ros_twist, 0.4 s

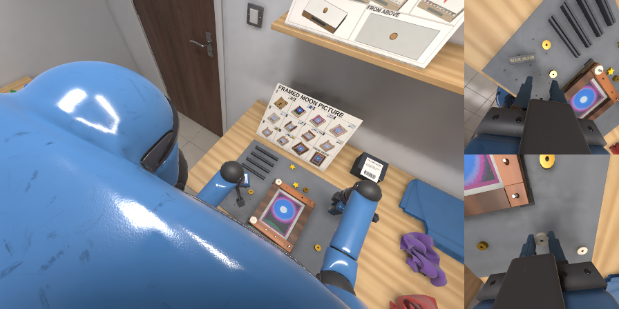R 525 -144 71, 1 0 -100, 99 10 1, 28. L 315 217 124, 24 3 -97, 65 -75 14, 38. Base. Camera 80 45 862, 38 35 -86, 68 -74 0

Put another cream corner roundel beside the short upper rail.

right_twist: {linear: {x: -0.075, y: 0.174, z: 0.045}, angular: {x: 0.00, y: 0.00, z: 0.00}}
right_gripper: {position: 0.000}
left_twist: {linear: {x: 0.000, y: 0.000, z: 0.000}, angular: {x: 0.00, y: 0.00, z: 0.00}}
left_gripper: {position: 0.038}
cmd_vel: {linear: {x: 0.000, y: 0.000}, angular: {z: 0.000}}
